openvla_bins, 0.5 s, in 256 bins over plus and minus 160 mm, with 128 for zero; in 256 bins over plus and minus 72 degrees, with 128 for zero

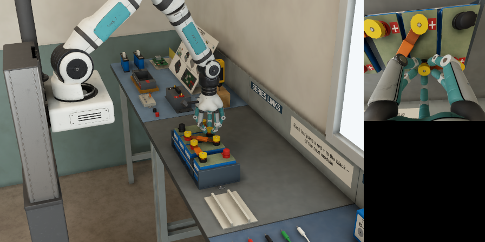R 107 27 1946, 3 90 44, 66 -35 67, 33, tips 0 -24 146, 23 -7 146, 14 20 146, -15 20 147, -23 -8 146. Base. Camera 1858, -3 -90 -44

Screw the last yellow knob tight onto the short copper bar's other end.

129 128 128 125 37 83 54 128 128 128 128 128 128 128 128 128 128 128 128 128 128 128 128 128 128
